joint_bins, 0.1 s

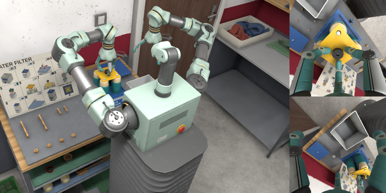R joints 109 53 -86 110 -120 131 82, 438 -276 1146, 0 0 -100, -34 94 0, 142, tips 0 -95 139, 83 48 138, -83 48 138. L joints 114 10 -103 91 -97 98 -150, 474 -14 1101, 0 1 -100, -96 29 0, 42, tips 0 29 147, 23 -16 146, -26 -12 146. Torso joints 405. Base. Camera -560 614 2065, 54 -49 -68, -58 -81 11

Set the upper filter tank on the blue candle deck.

129 129 125 134 132 122 99 255 128 130 129 125 127 129 131 127 129 134 134 129 130 131 132 129 78 128 128 128 128 128 128 128 128 128 128 128 128 128
